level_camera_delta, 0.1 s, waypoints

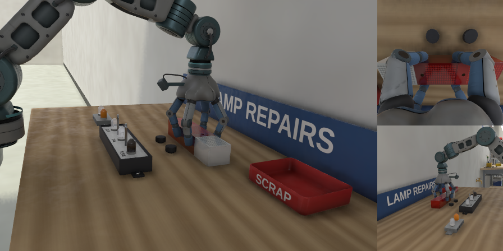R 31 243 797, 0 100 0, 36 0 93, 81, tips 0 -50 157, 50 0 157, 0 50 157, -51 0 157. Base. Camera 1130, 1 27 96, 100 -5 0

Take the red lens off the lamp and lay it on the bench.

R500500500500500500504t500497500i503500500m500503500r497500500 B500500500
